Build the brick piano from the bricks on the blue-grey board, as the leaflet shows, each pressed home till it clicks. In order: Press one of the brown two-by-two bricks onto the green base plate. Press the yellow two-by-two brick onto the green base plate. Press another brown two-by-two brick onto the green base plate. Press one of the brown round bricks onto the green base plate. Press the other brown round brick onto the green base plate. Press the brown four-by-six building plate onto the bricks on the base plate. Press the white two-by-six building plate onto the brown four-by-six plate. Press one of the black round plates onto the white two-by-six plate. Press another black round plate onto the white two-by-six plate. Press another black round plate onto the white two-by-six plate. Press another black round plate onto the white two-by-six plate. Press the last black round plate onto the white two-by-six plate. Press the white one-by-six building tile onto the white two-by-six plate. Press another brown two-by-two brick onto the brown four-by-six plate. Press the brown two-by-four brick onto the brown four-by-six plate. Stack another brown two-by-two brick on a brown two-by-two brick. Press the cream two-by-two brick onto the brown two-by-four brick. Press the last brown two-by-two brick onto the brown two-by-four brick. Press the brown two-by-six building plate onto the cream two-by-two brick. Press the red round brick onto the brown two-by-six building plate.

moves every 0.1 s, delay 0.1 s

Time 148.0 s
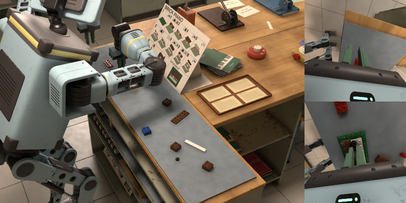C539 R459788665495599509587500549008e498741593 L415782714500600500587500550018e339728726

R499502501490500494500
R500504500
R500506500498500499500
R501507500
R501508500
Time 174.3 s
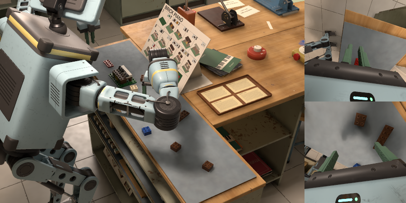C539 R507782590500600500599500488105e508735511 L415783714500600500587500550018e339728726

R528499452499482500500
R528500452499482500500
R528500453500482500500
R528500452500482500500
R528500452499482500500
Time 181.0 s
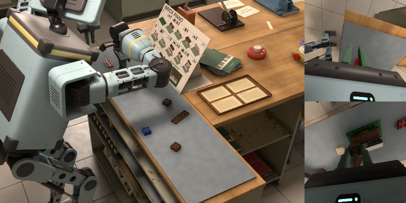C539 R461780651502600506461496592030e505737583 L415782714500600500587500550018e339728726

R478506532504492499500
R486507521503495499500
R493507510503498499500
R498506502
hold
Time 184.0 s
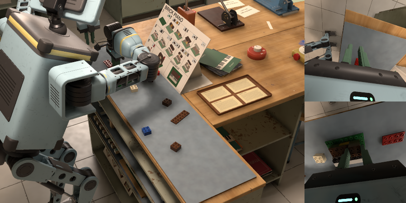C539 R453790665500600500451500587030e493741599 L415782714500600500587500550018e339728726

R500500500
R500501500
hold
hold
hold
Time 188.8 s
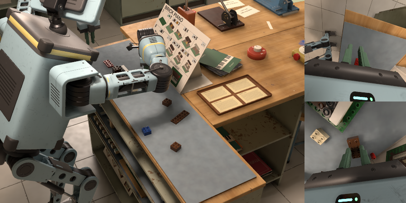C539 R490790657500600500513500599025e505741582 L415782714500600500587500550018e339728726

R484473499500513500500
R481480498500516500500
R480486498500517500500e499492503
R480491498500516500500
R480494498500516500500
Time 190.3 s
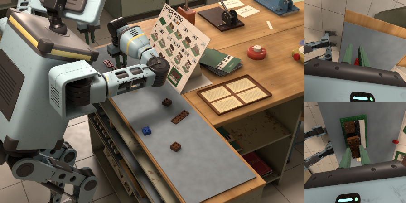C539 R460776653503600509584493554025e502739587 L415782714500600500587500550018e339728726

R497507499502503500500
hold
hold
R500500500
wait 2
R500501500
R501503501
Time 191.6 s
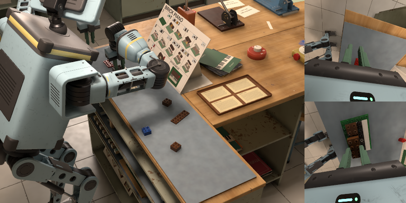C539 R458781653503599512587492549025e502742586 L415782714500600500587500550018e339728726

R500504500
R500504500
R500505500
R500505500
R500504500
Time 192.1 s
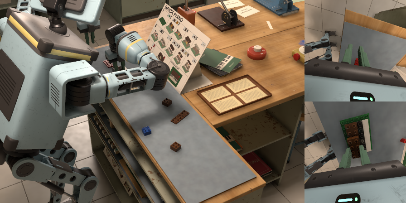C539 R458784653503599512587492549025e502743586 L415782714500600500587500550018e339728726

R500503501500500499500
R500502501
R500501502
R501502502
R501502502497500501500
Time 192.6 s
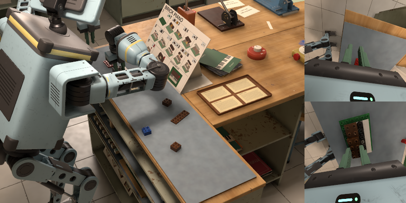C539 R458785653504599512587491549025e502744587 L415782714500600500587500550018e339728726

R501502501494500502500
R500502502493500502500
R500503501493500502500
R500504501
R500506500499500501500
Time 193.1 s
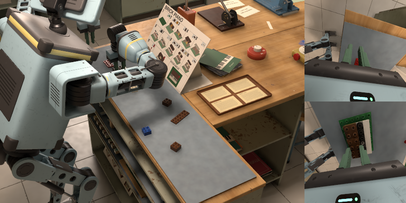C539 R459786654500600501587499549025e500743590 L415782714500600500587500550018e339728726

R500508500
R500511500
R500513500
R500515500
R500514500
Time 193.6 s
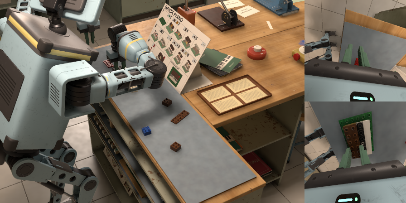C539 R459787654500600501587499549025e500744590 L415782714500600500587500550018e339728726

R500516499499500500500
R500518499
R500520499
R501501501
R500500500
R500501500
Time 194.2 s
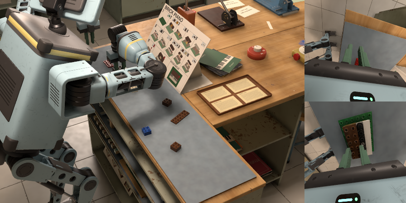C539 R459787655500600500587500549025e499744590 L415782714500600500587500550018e339728726

hold
hold
hold
R500501500500500500521
hold
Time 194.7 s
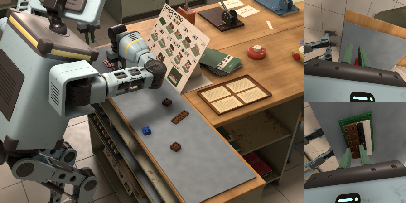C539 R459787654500600500587500549025e499744590 L415782714500600500587500550018e339728726

R500501499
hold
R500498499
R501491499
R506485496500499500500e507481495
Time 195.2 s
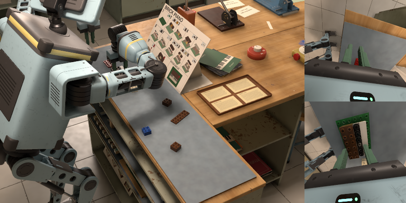C539 R459785654500600500587500549046e500744590 L415782714500600500587500550018e339728726

R518485486500496500500e514477484
R530489477500494500500e519486471
R537494471500493500500
R540497468500491500500
R541499467500491500500
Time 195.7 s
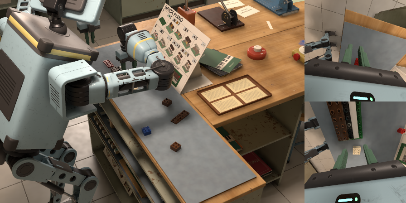C539 R475780642500600500581500559046e509737574 L415782714500600500587500550018e339728726

R541500468500491500500
R541501468499491500500
R542502468499491500500
R541504468500491500500e505499458
R541507467500492500500e503498458
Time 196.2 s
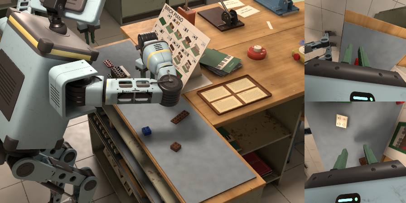C539 R497781624500600501569500572046e515737549 L415782714500600500587500550018e339727726

R541511467499492500500e501499460
R536515472500492500500
R526519480500494500500
R516520487
R507515494499499499500
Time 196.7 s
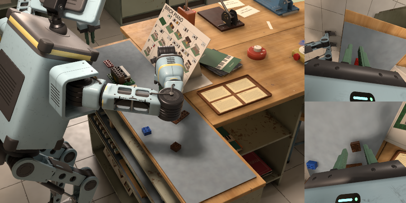C539 R514790611499600500560500580046e514739534 L415782714500600500587500550018e339728726

R502508499500499499500
R500503501
hold
hold
R500504499500501500500
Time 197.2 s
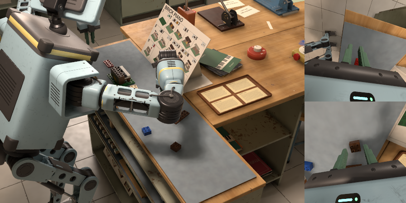C539 R514792610500600500560500580046e514740533 L415782714500600500587500550018e339728726

R500509499500502500500
R500512499
R500512500
R500509501
R500505500
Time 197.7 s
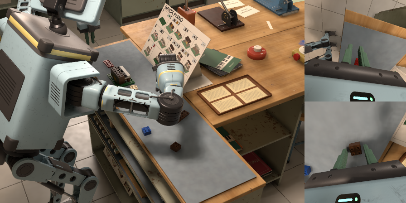C539 R514797610500600500561500579046e514743533 L415782714500600500587500550018e339728726

R500502500
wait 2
R500500500500500500460
R500500500500500500460
R500500500500500500460
R500500500500500500469
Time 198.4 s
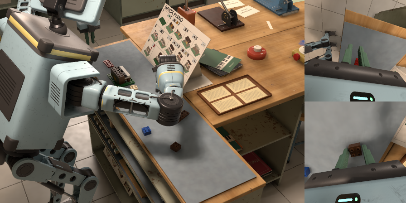C539 R514798610500600500561500579031e514743533 L415782714500600500587500550018e339728726

hold
hold
R500496500
R499488501
R494479506499502500500
R486472513499503501500
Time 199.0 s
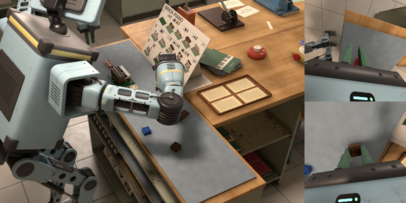C539 R514794610500600500562500579030e514742533 L415782714500600500587500550018e339728726

R477472521500504500500
R468477528500506500500e502490531
R464483532500507500500e500492539
R462488534500507500500e498495541
R461492534500507501500
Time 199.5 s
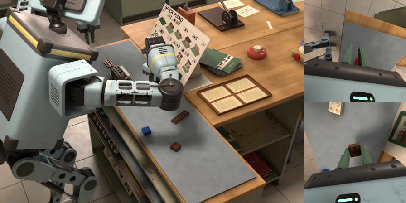C539 R496781626500600500570500571030e514737552 L415782714500600500587500550018e339727726

R461493535500507501500
R461495535501507502500
R461496535501507503500
R461498534501507503500e486499540
R462499534501508503500e484498538
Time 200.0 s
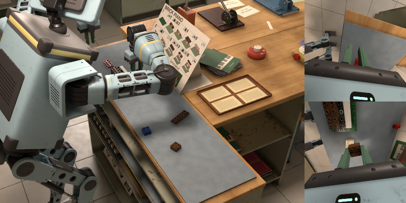C539 R475779645496600500579503561030e508737576 L415782714500600500587500550018e339728726

R462500535501508503500
R462501534501507503500
R466503530501506503500
R473505525501505503500
R482507517501504503500
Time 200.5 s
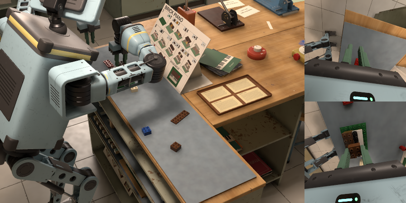C539 R457780661491600502586507551030e499738592 L415782714500600500587500550018e339728726

R492508508501502502500
R498506502501500502500
R500503500501500501500
hold
R500500500
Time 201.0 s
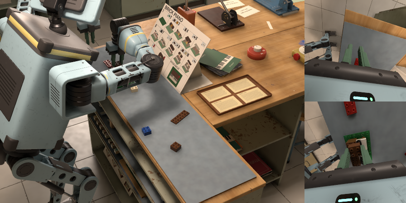C539 R454782665488599503587509549030e496741596 L415782714500600500587500550018e339728726

hold
R499500499
R497501498
R496501497
R495501497
R496501497500501500500
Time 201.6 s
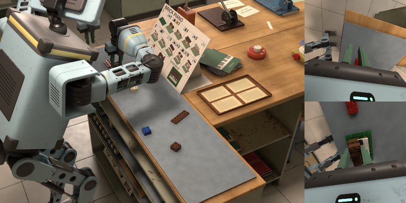C539 R452783664488599503587509549030e496741596 L415782714500600500587500550018e339728726

R497502499
R498503500
R497502501
R498502501499500499500
R499502500498500493500
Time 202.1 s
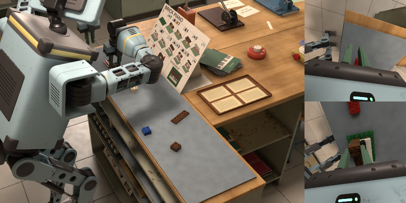C539 R451784663489599503587508548030e495742596 L415782714500600500587500550018e339728726

R499502500497500489500
R499504500498500492500
R500506500e498496503
R500508500
R500509500
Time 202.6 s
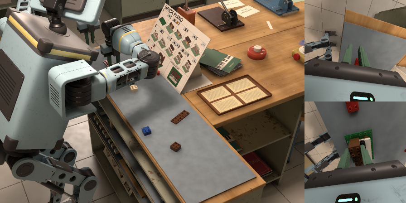C539 R451785663500600500588500548030e493738600 L415782714500600500587500550018e339727726

R500510500
R500512500
R501500501
R500500500
R500501500
hold
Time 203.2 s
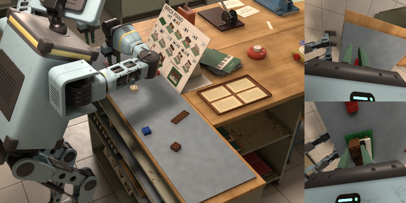C539 R451785664500600500588500548030e493738600 L415782714500600500587500550018e339728726

hold
hold
R500500500500500500516
hold
hold
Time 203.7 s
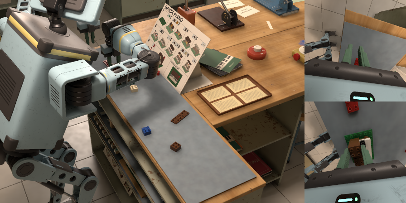C539 R451785664500600500588500548040e493738600 L415782714500600500587500550018e339727726

hold
hold
R500495500
R500487500
R504478495
R509474489499502500500
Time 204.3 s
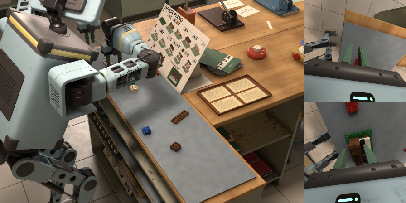C539 R451782663500600500588500548046e493737600 L415782714500600500587500550018e339727726

R519479479499504500500e517485481
R529490469500505500500e526482467
R534499463500507500500e529490458
R534507462500507500500e525502457
R531517465500506500500e520511459
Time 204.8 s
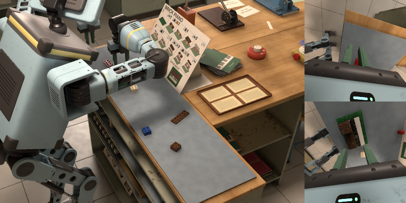C539 R464775648500600500592500539046e506731581 L415782714500600500587500550018e339727726

R527527469499505500500e516515462
R519532478499504500500
R511531488
R504523496
R501514499
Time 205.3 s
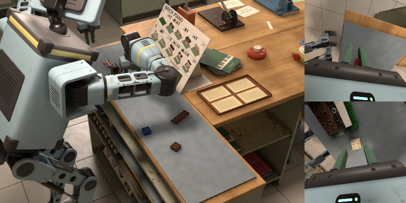C539 R475788636500600500595500533046e511738569 L415782714500600500587500550018e339728726

R500506500
R500502500
R500501500
hold
hold
R500503500500501500500
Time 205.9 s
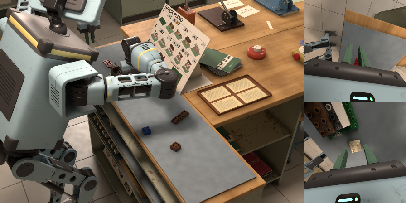C539 R475792636500600500594500533046e511740568 L415782714500600500587500550018e339728726

R501507500
R501511500
R501512500
R500510500
R500506500
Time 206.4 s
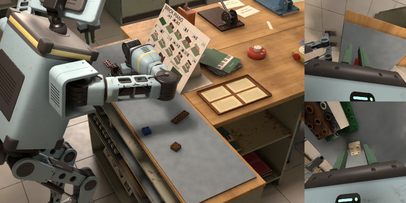C539 R475797636500600500595500532046e511743568 L415782714500600500587500550018e339728726

R500503500
hold
hold
R500500500500500500460
R500500500500500500460
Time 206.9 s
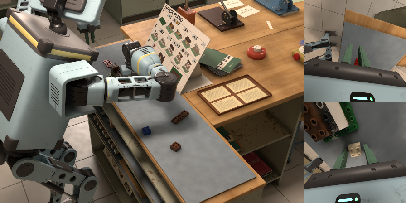C539 R475798636500600500595500532046e511743568 L415782714500600500587500550018e339728726

R500500500500500500460
hold
hold
R500494500500500501500
R500485501
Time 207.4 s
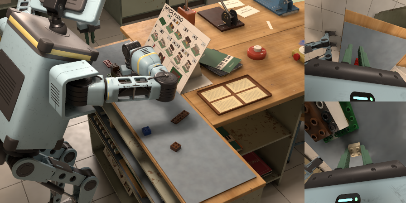C539 R475797636500600500595500532030e511743568 L415782714500600500587500550018e339728726

R498474503501500502500
R494464506501499503500e501481505
R487460513501497503500e497479515
R479463521501495503500e493481524
R471473528501493503500
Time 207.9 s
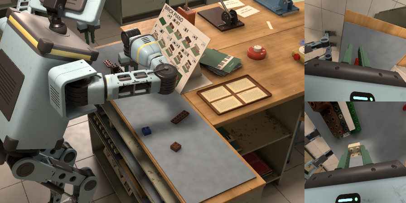C539 R470779642495600502593504536030e509734574 L415782714500600500587500550018e339727726

R467485532501492503500
R469495531502492503500
R474502525502493503500
R484506515502496503500
R494508506
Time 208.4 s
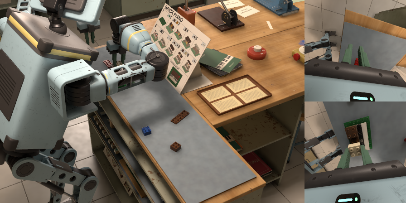C539 R455776656489599503588508547030e501734590 L415782714500600500587500550018e339728726

R499506502
hold
hold
hold
R500501499500499501500
R501502499
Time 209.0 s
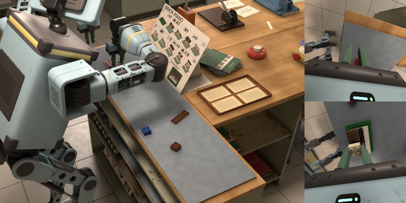C539 R455778656489599503587508548030e501735590 L415782714500600500587500550018e339727726

R501503500
R501504500
R500505500
R500505500
R500505500
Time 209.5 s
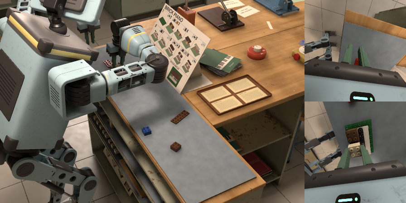C539 R455779656488599503587509548030e502736589 L415782714500600500587500550018e339728726

R500504500
R500504500
R500505500
R500505500
R500504500
